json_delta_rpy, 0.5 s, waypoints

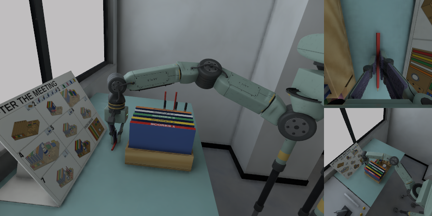R 890 -43 797, 0 0 -100, 100 -1 0, 8. Base. Camera 707 630 1269, 1 -91 -41, -99 -5 10

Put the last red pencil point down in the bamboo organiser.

{"arm": {"position": {"x": -1.5, "y": -11.4, "z": 24.1}, "rotation": {"roll": 6.4, "pitch": 0.0, "yaw": 0.5}, "grip": 0.00}, "base": {"forward": 0.1, "left": -0.2, "turn_left": 0.0}}
